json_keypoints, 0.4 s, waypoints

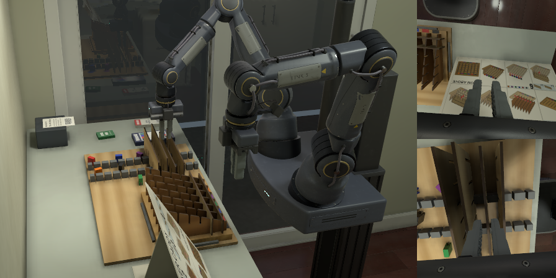R 417 -287 125, 0 1 -100, -100 1 0, 13. L 390 331 345, 0 0 -100, 1 100 0, 14. Base. Camera 780 1313 987, -27 -84 -47, -96 29 4
{"right": {"points": [417.3, -287.7, 245.1, 433.8, -287.1, 125.2, 401.0, -286.9, 125.1]}, "left": {"points": [389.8, 330.8, 465.1, 389.6, 348.1, 345.2, 389.4, 314.2, 345.1]}, "base": [0.0, 0.0, 0.000]}

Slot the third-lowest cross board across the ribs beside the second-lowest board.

{"right": {"points": [416.5, -286.0, 192.1, 433.0, -285.6, 72.1, 400.2, -285.4, 72.1]}, "left": {"points": [389.6, 330.8, 465.2, 389.5, 348.2, 345.3, 389.3, 314.2, 345.2]}, "base": [0.0, -0.2, 0.000]}
